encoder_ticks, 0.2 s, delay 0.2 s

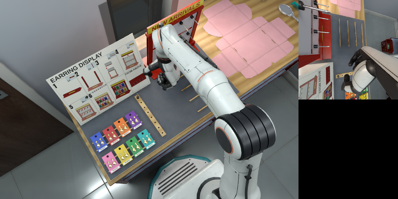R joints 11 23 94 -23 81 93, 628 -75 177, 29 50 -82, -55 -62 -56, 22, tips 24 36 154, 24 97 156, 9 62 105, -14 57 94, -30 56 84. Torso joints 573. Base. Camera 259 200 1096, 30 -20 -93, -56 -83 0
2173,2314,3114,1787,2974,3110,22,24,36,154,24,97,156,9,62,105,-14,57,94,-30,56,84,573,0,0,2048

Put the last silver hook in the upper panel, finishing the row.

2033,2360,3114,1579,2959,3177,22,23,37,154,24,97,156,9,62,105,-14,57,94,-30,56,84,573,0,0,2048
